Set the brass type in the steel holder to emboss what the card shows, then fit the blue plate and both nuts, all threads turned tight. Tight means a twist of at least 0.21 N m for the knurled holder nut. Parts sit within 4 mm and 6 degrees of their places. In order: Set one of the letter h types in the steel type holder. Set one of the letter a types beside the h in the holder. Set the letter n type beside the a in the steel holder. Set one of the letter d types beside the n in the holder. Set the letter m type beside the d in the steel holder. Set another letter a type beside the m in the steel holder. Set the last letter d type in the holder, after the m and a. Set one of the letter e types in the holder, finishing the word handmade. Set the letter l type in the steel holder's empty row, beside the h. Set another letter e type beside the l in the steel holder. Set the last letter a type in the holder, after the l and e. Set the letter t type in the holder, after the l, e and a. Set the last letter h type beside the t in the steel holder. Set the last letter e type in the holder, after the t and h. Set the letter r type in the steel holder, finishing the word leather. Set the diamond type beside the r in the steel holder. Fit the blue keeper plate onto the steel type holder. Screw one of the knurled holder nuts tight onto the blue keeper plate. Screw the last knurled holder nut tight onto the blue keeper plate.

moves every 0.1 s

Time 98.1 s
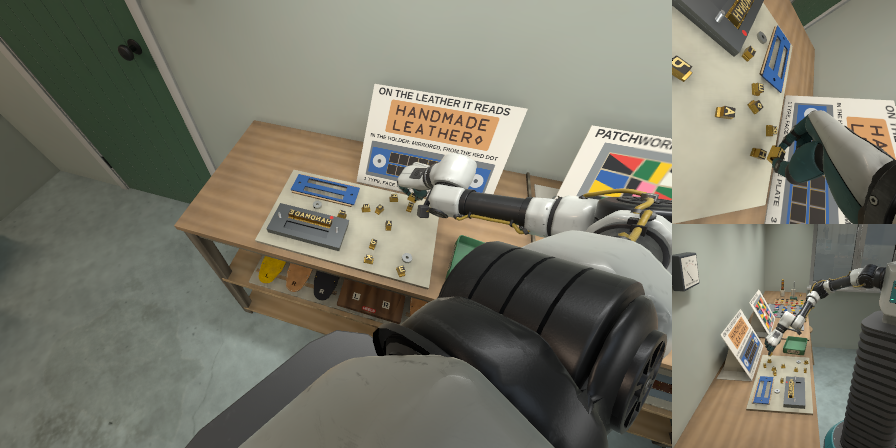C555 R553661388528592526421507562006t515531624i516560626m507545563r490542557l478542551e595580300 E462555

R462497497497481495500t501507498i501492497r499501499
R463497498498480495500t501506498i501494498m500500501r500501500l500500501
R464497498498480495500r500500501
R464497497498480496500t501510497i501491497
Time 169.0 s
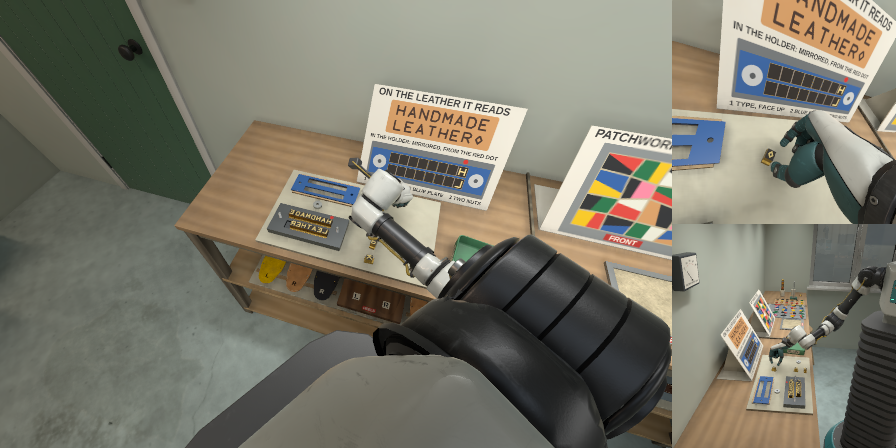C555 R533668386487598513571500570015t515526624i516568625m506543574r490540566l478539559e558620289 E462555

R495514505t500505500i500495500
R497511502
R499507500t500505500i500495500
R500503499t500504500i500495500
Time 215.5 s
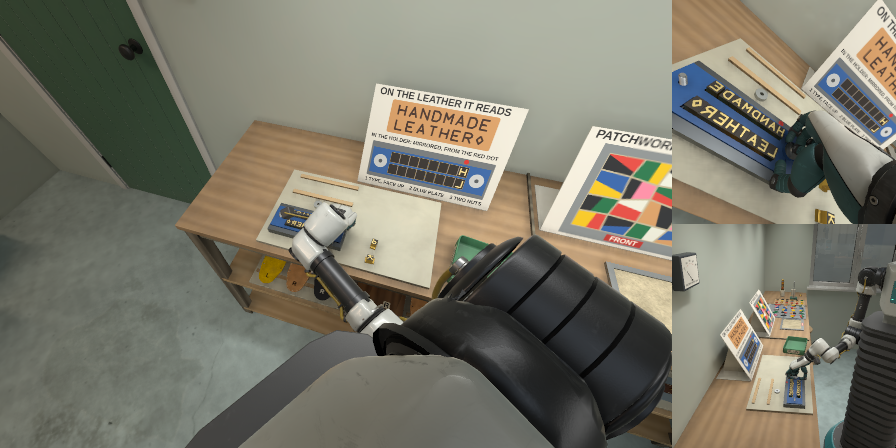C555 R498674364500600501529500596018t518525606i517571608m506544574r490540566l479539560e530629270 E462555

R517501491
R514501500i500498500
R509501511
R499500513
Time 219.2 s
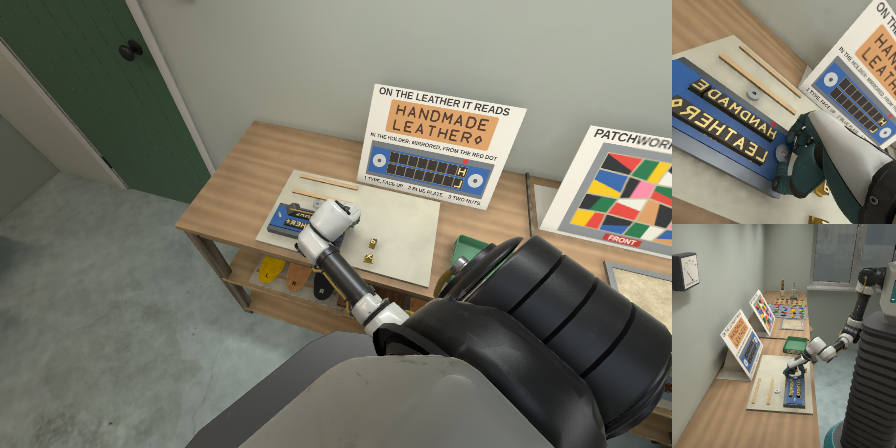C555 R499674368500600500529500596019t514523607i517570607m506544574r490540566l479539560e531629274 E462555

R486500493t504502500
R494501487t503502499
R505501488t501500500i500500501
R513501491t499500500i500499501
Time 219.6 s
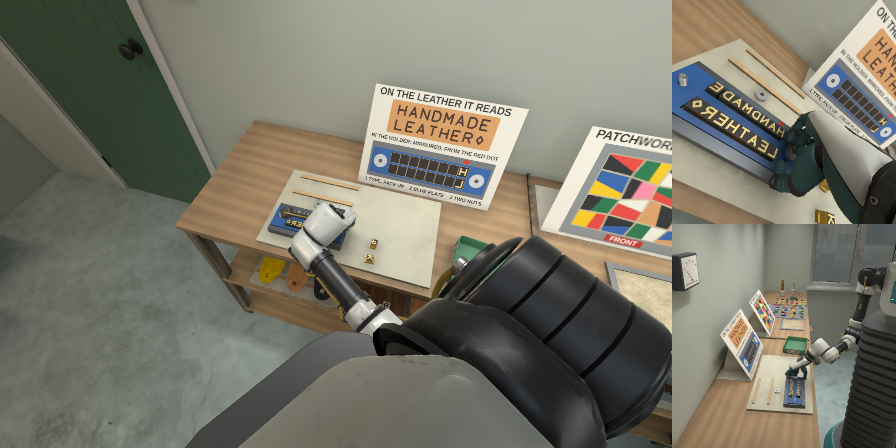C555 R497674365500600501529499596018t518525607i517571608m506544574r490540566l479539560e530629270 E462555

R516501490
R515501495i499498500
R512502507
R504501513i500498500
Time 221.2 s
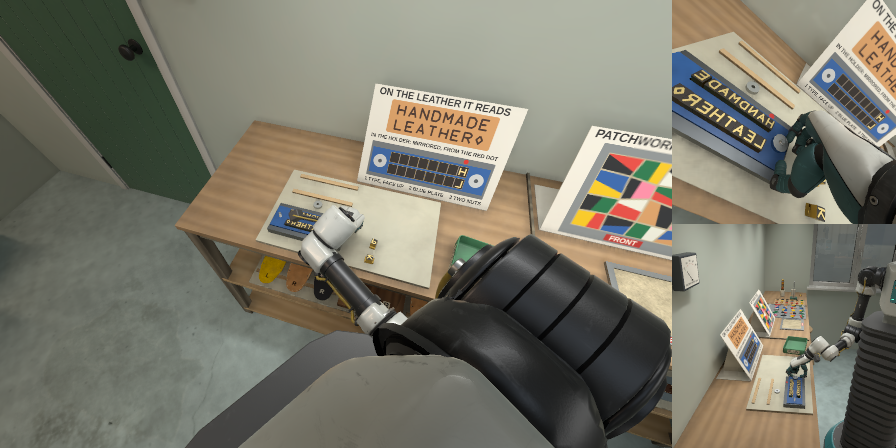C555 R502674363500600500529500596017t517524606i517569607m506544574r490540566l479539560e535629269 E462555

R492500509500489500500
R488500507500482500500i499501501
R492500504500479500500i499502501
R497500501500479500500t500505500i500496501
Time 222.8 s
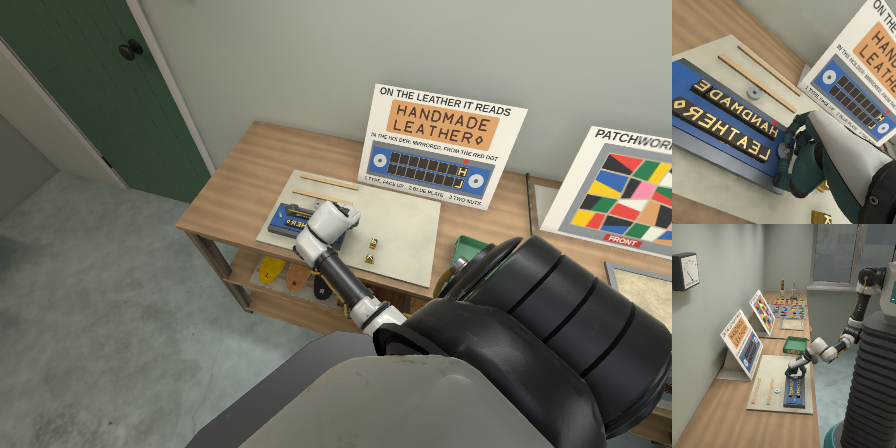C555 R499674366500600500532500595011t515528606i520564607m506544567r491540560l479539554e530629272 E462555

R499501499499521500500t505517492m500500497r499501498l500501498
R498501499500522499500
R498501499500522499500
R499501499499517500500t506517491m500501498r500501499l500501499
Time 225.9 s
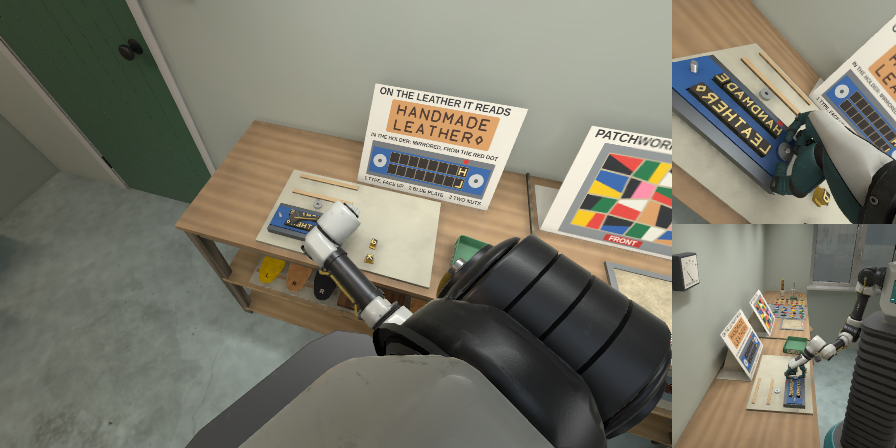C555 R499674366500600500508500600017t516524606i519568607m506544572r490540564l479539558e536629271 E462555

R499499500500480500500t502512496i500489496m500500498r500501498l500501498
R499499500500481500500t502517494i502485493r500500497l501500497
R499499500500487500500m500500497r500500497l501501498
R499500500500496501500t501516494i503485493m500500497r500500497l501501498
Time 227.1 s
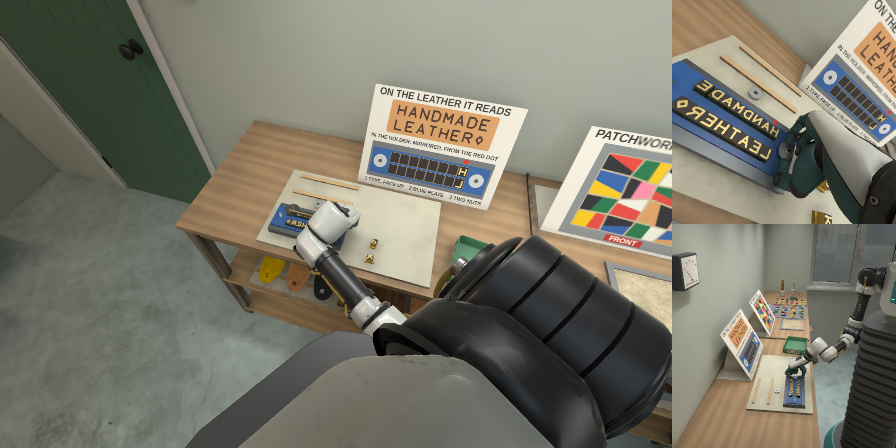C555 R499674366499600500531500595012t514528606i517566607m506545563r490542556l478541551e531629272 E462555

R500501499499522499500
R500501499499522499500
R500501498500522500500
R500501499500521500500
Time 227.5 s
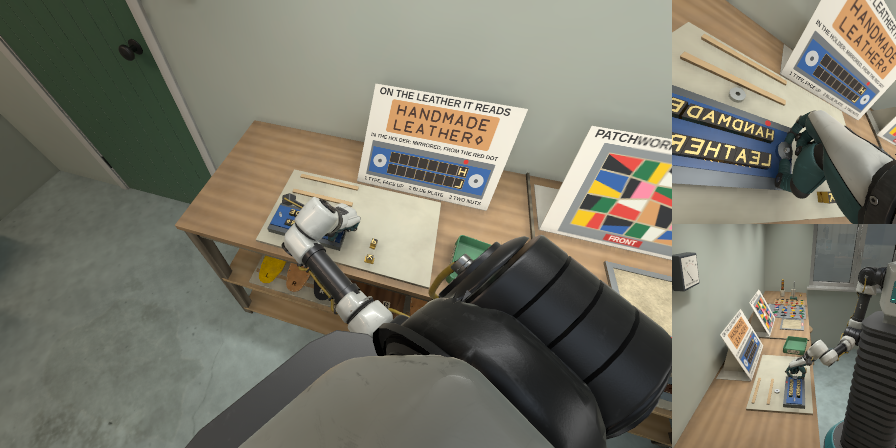C555 R499674365499600500560501580011t512529605i518565607m506545563r490543556l478542551e524629275 E462555

R499500499500515499500
R498500500500507499500
Rt508516493
hold
hold
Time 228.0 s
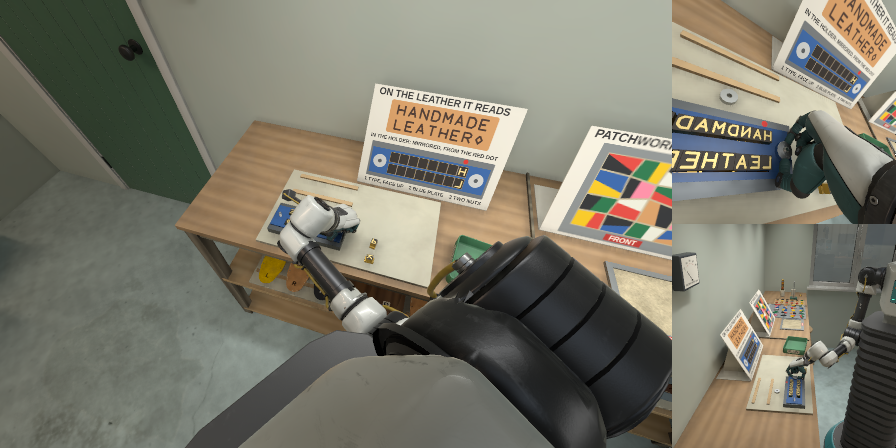C555 R499674365500600499566501575011t512529606i518565607m506545563r490543556l478542551e522628276 E462555

Rt504508497i501492497
Rt499500500i500499500
Rt500498500i500502500
Rt500496501i500503500
Rt500496501
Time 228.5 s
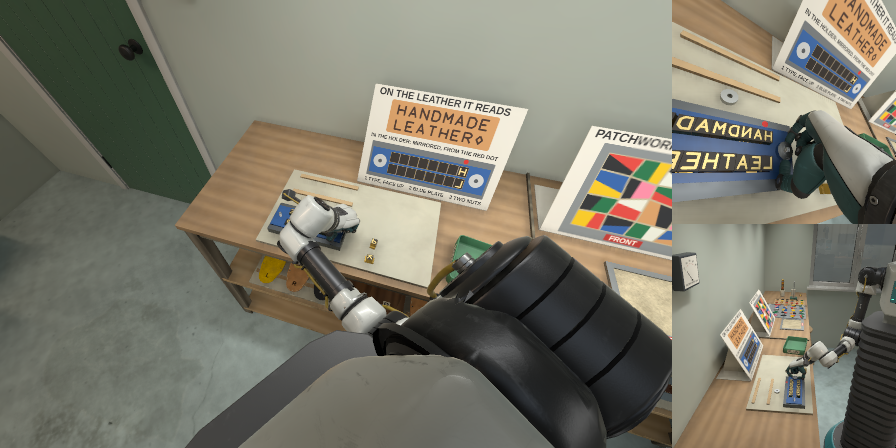C555 R499674365500600500566500575013t511528606i518566606m506545563r490543556l478542551e522628276 E462555

Rt500498500
Rt500498500i499502501
hold
Rt500499500i499502501
hold
Ri499503501
R500500499500499500500
R500499499500492500500
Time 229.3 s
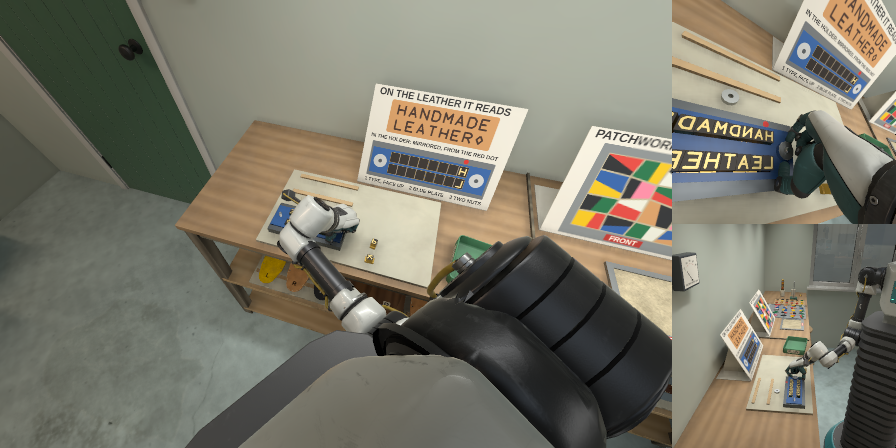C555 R499674365500600500565500576017t512525605i517569606m506545563r490543556l478542551e522628276 E462555

R500498500500485500500
R500498500500481500500
R500498500501480500500
R500499500501480500500
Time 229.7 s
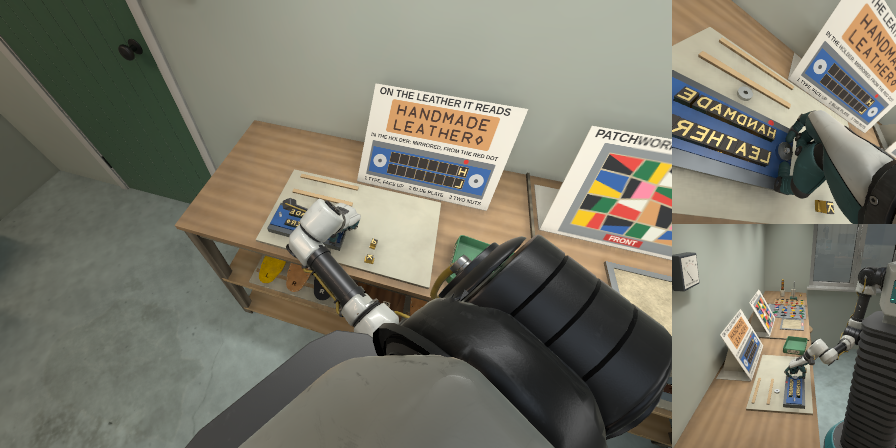C555 R499674366500600500546500589018t512524606i517570607m506545563r490543556l478542551e527629273 E462555

R500499500500480500500i500500501
R499499500500480500500
R499499500500480500500
R499499499500480500500i500499500
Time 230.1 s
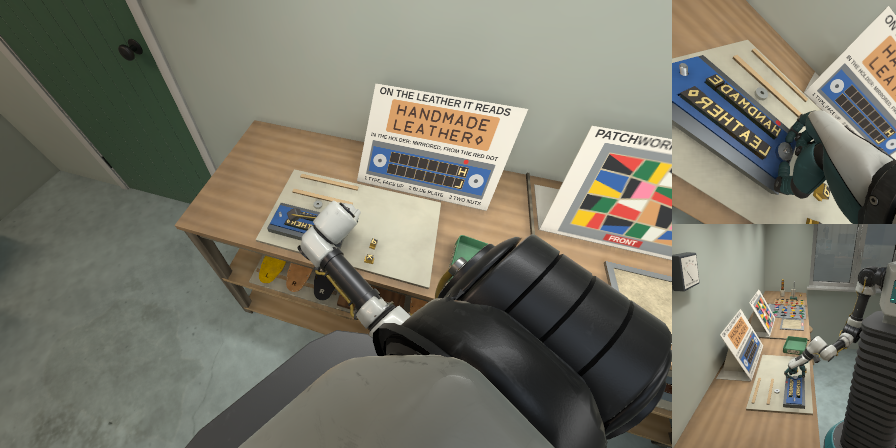C555 R499674366500600500515500599018t512524606i517570607m506545563r490543556l478542551e534629272 E462555

R500499500500479500500t506504501i501496501m500499511r500497510l501497509
R499499500500479501500i501495501
R499499500500481501500i500495500m500500509
R499500499500488500500t501498500
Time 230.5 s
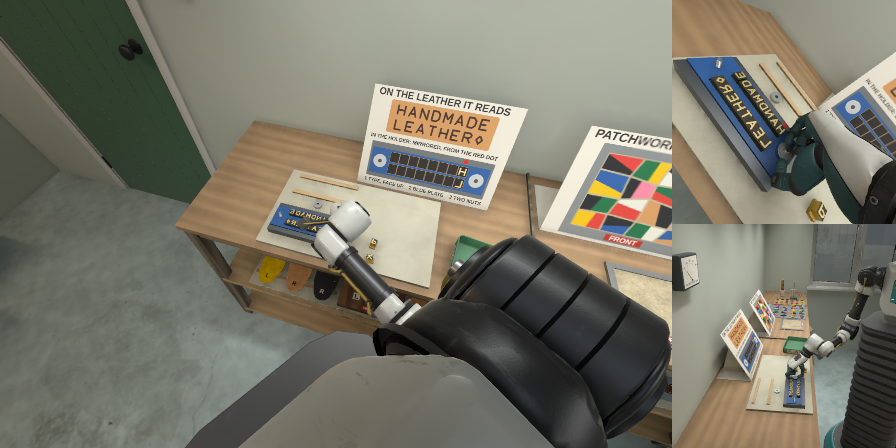C555 R499674366500600500488500599013t517527607i517566608m506543574r490540565l479539559e542628272 E462555

R499501499500497500500t500504498i501494497m500500499r500500499l500500499
R499501499500508500500t500511495i502488494m500500497r500500497l500500497
R499500499500516500500t501517493i503484492m500500497l501500497
R499500499500520500500m500500497r500500497l501501497
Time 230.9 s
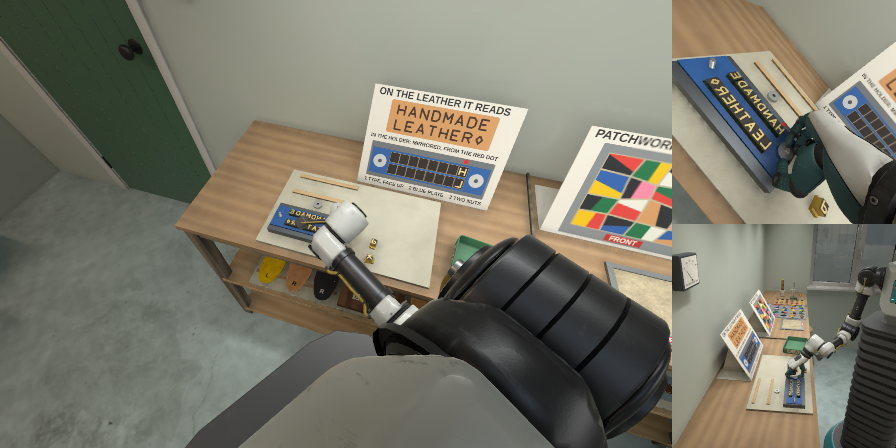C555 R499674366500600500500500600011t515528606i518565607m506544571r490540563l479539557e540629272 E462555

R499500499500521500500t503517493i503483492m500500497r500500497
R500500498500521499500t505517492m500500497l500500498
R501500498500521499500t507517492m500500497r500500497l500500498
R501500498500522500500
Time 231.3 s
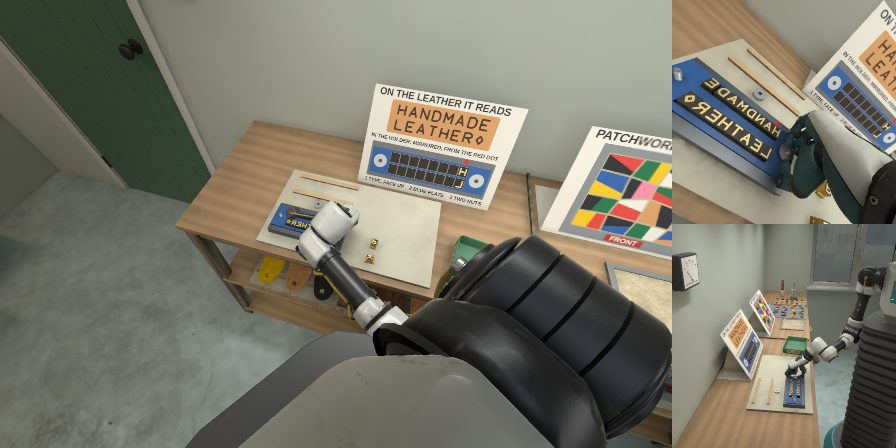C555 R499674366500600501527500596011t511528606i518565607m506544567r490540559l479540554e533629271 E462555

R501500498499522500500m500500497r500501497l500501498
R501500497499523499500
R501500497500523499500t510517491m500500497l500501498
R502501497500523499500
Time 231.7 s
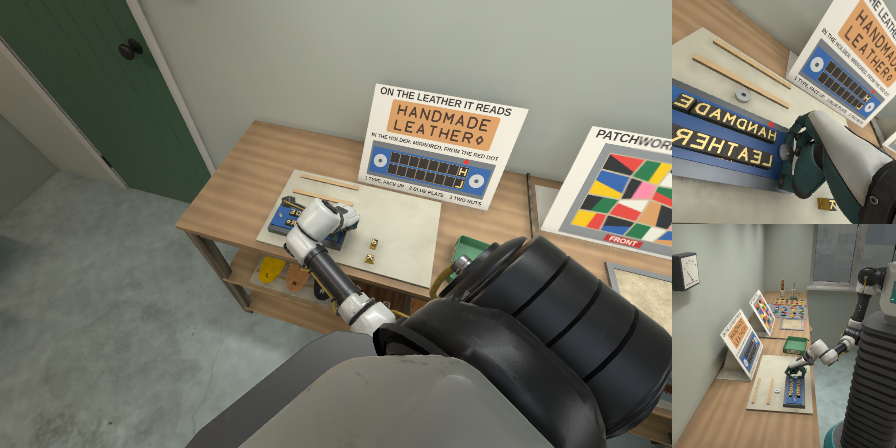C555 R499674366500600501554500584011t509529606i518565608m506544564r490541557l478541552e526629273 E462555

R502501497500521500500t513517491m500501498r500501499l500501499
R501500497499515500500
R501500497
Rr499502499
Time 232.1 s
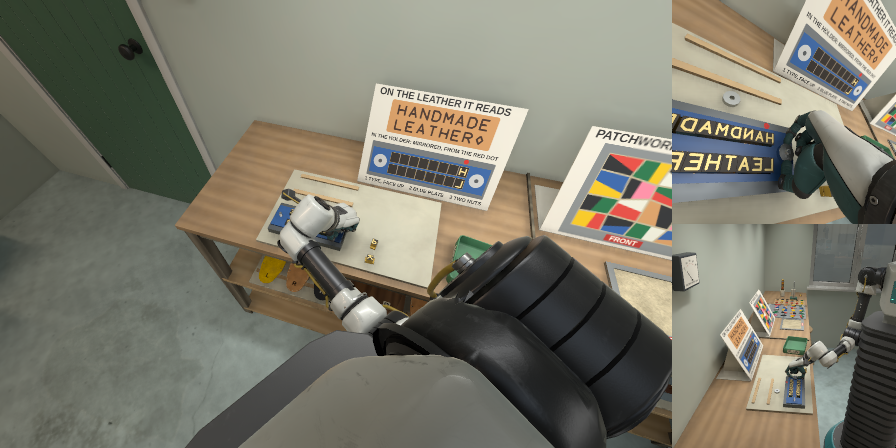C555 R499674366500600500565500576011t508529607i519565608m506545563r490542556l478542551e522628276 E462555

hold
Rt514518490
Rt508509496i501491496r500499500
Rt499500500i500499500
Rt499498500i499502500
Rt499495500i499504500
R500500498i499504500
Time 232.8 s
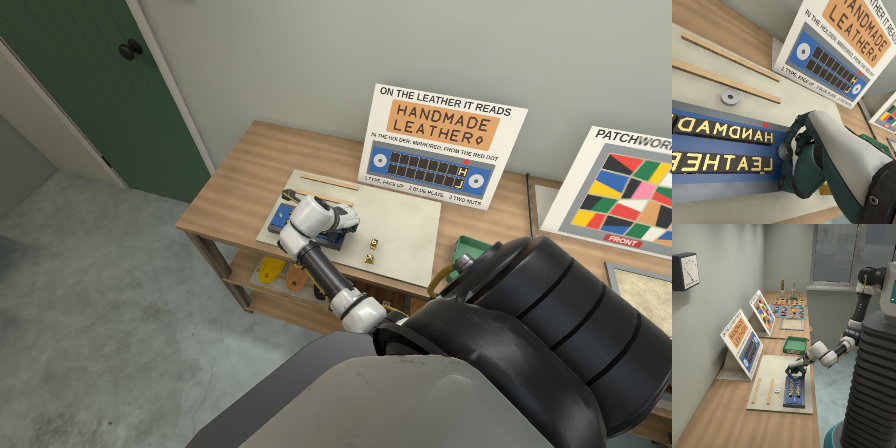C555 R500674365500600500566500575014t508527606i519566607m506545563r490542556l478542551e522628276 E462555

hold
Ri500503501
Rt499499500
hold
Rt499499500i500503501
Rt500499500
Ri500503502
hold
Rt503498501i499506502m500499503r500499502l500499501
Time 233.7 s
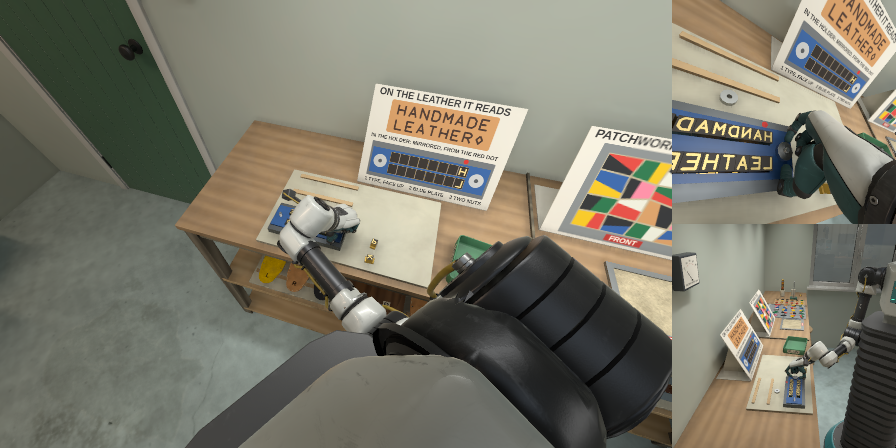C555 R500674365500600500567500574019t507523606i519570607m506545563r490542556l478542551e522628276 E462555

R499498500t506498500i498507501m500499506r500499504l501497503
R499494500t507498500i498507502m500500507l500499504
R499488500t505499500i497504501m500500506r500499506l501499503
R499482500t503500500i498500500m500500505l500501504
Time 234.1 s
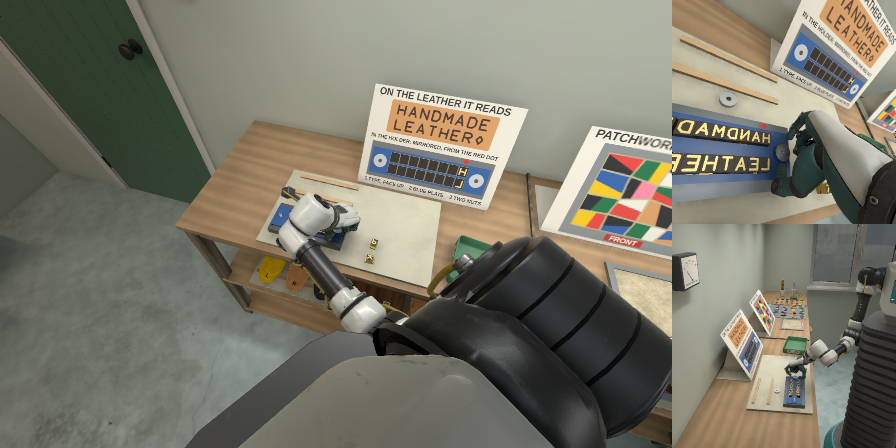C555 R500671365500600500567500574024t515521607i516577609m506544571r490540562l478540555e522628276 E462555

R498481502501496500500t502500500i500497499m500500504r500500504
R497485504500492500500r500500502l500500503
R496491507500488500500r500500502
R495495510500485500500i500499500
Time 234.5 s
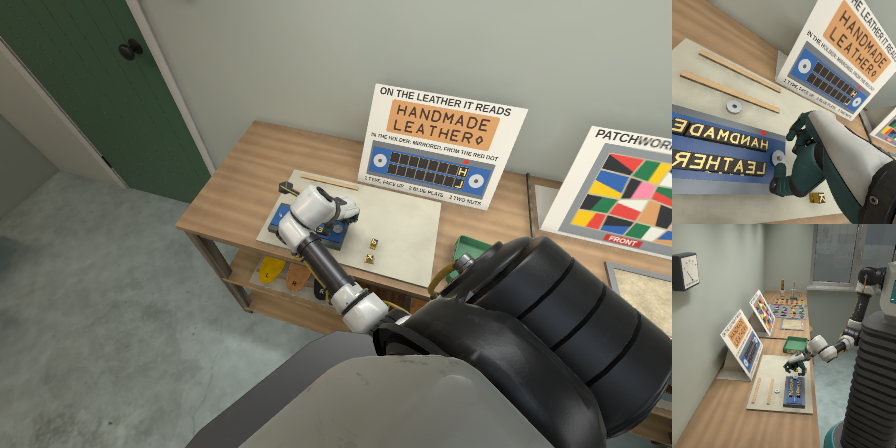C555 R498666368500600500557500582023t516521606i516574608m506544574r490540565l478540559e523628277 E462555

R495496511501482500500
R494496511501481500500l501499501
R494497511500481500500
R494497512500482500500
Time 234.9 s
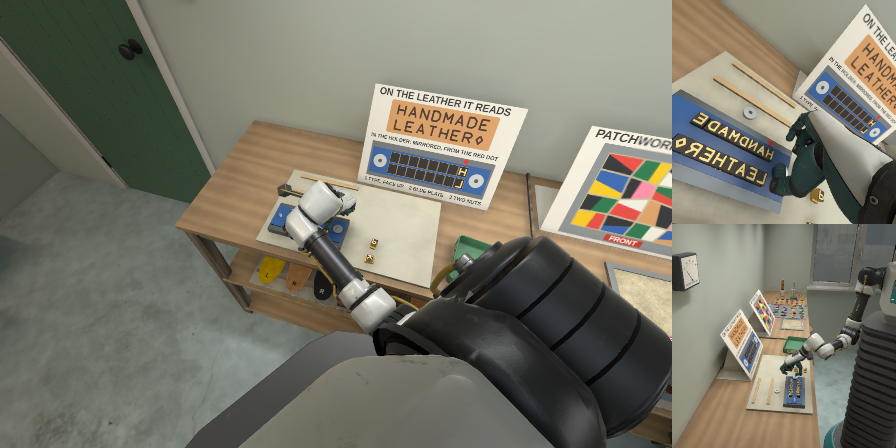C555 R496666373500600500533500594022t516521606i516573608m506544574r490540566l479539560e526628279 E462555

R493497512500481500500
R493497512501481500500
R494498511501481500500
R494498511500481500500
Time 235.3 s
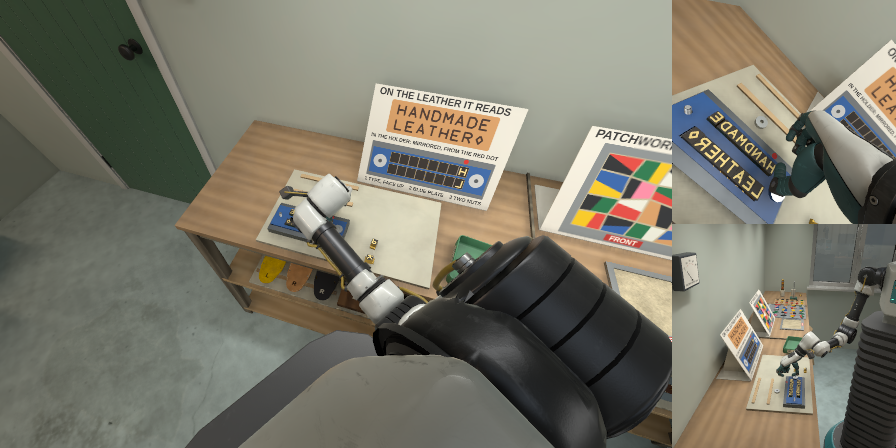C555 R494665378501600500507500600022t516521606i516573608m506544574r490540566l479539560e530627282 E462555

R494498511500481500500
R494498512500482501500
R494499511500481501500
R494498512500481500500
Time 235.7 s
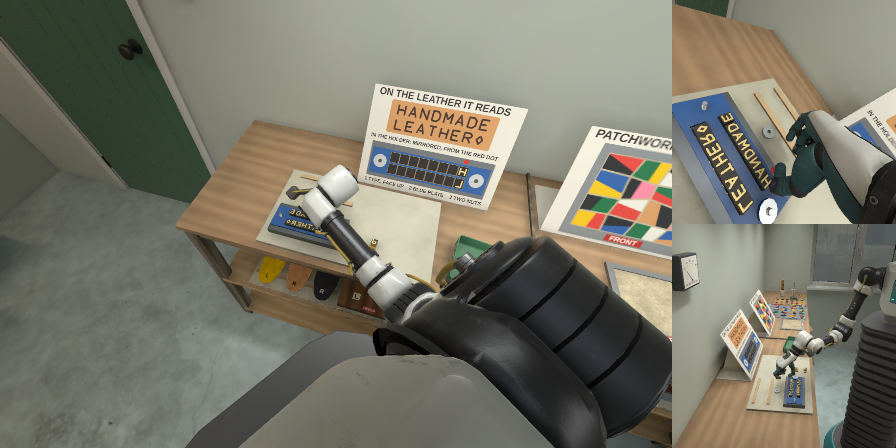C555 R491665382500600500483500599022t516521606i516573608m506544574r490540566l479539560e533625288 E462555

R494499511501481500500
R494499511501482500500
R494500511500481500500
R494499512500481501500
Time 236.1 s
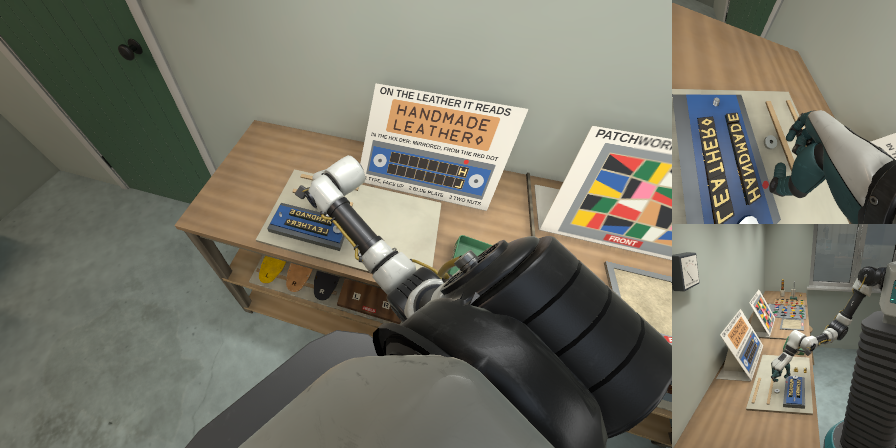C555 R489666387501600500458500591022t516521606i516573608m506544574r490540566l479539560e535623294 E462555

R494501512500481501500
R494505511500482500500
R494509511500483500500
R495512509500484500500
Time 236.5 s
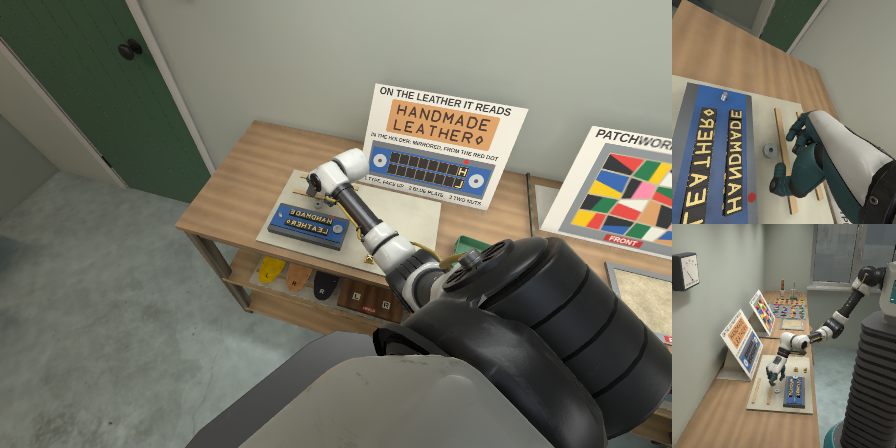C555 R486669393500600500434500575022t516521606i516573608m506544574r490540566l479539560e535619301 E462555

R496512508501486500500
R497509505501490500500
R498504502500495501500
hold
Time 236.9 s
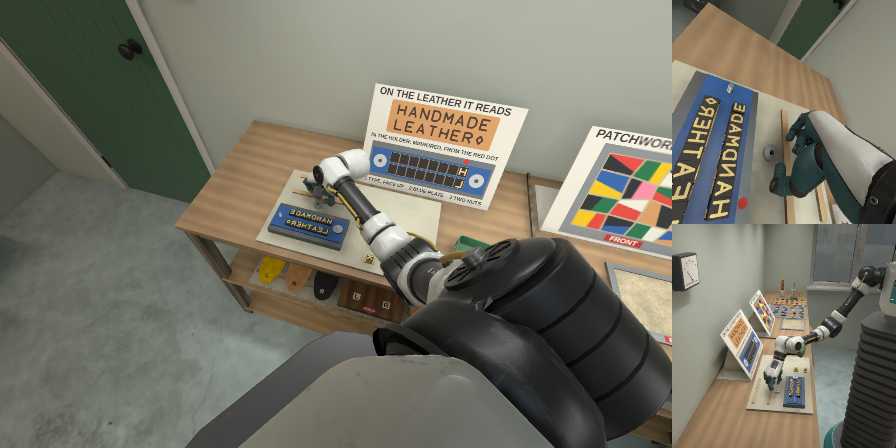C555 R485673395500600500425500566022t516521606i516573608m506544574r490540566l479539560e532617306 E462555

hold
hold
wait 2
R501498498
hold
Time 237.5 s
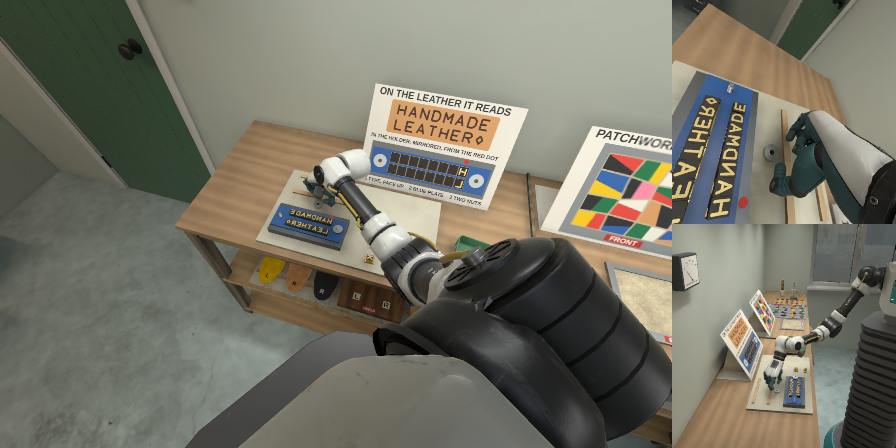C555 R486673395500600500425500566022t516521606i516573608m506544574r490540566l479539560e533617306 E462555

hold
hold
R497504497
R495509495
R495513495
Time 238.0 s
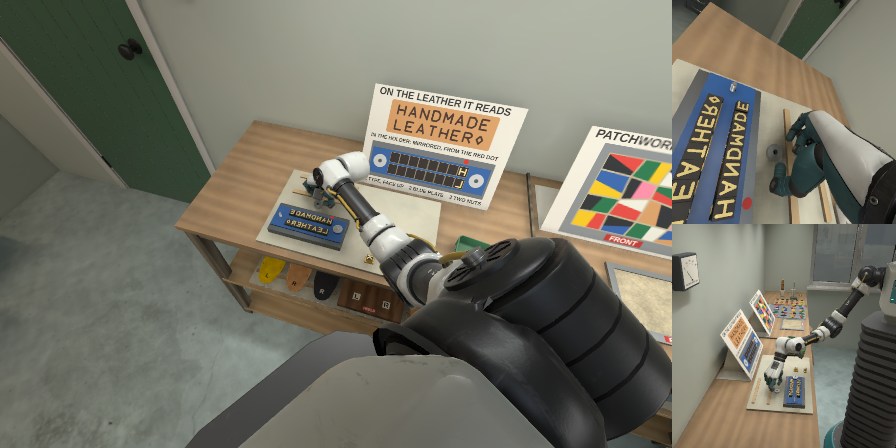C555 R485675394499600500425500566022t516521606i516573608m506544574r490540566l479539560e532617305 E462555

R497513496t501506500i501494500
R498512497t501512500i501488500
R499508498i501489500
R500503499t500499499i500499499
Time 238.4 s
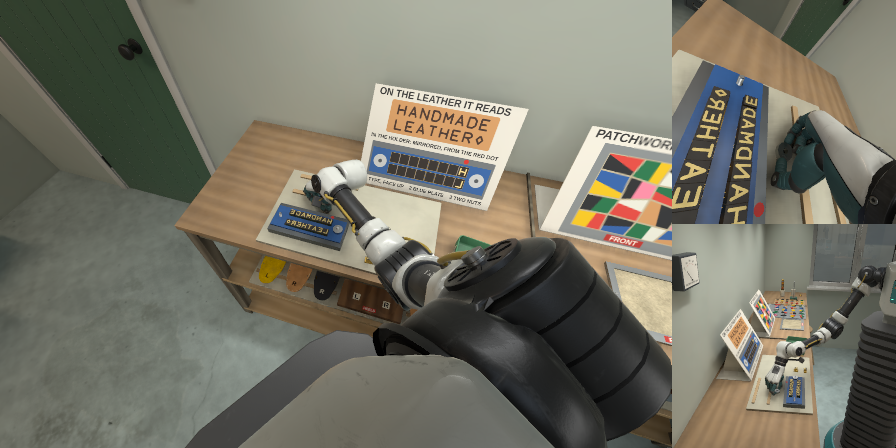C555 R484680393499600500425500566011t517528607i517565608m506544574r490540566l479539560e530617305 E462555

R500503498500500499500t500501498i500499498m500500498r500500498l500501498
Rt500504497i501496497m500500497r500500497l501500497
Ri501495498m500500497r500500497l501500497
Rt501507498i501493498m500500497r500500497l501500497
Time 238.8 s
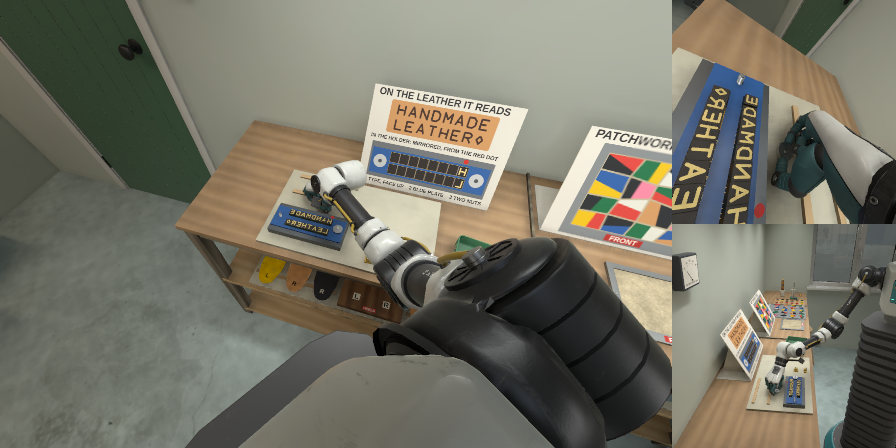C555 R484680393500600500425500566011t517528605i518566606m506544571r490540563l479539557e529617305 E462555

Rm500500497r500500497
Rm500500497r500500497l500500498
R500499499m500500497r500500497l500500498
R500495499
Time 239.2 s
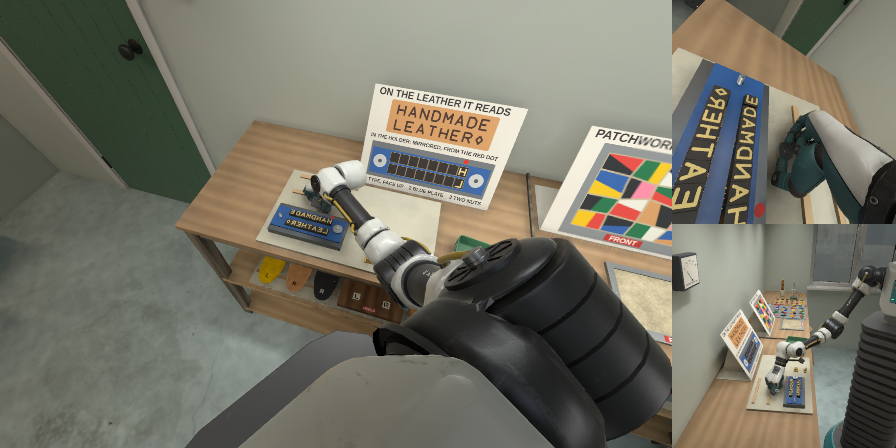C555 R484680393500600500425500566011t517529606i518566607m506544567r490540560l479539554e529617305 E462555

R500489499500500500500m500500497r500501498l500501498
R500483499
R498479497500502500500
R493477494500505500500m500501498r500501498l500501499
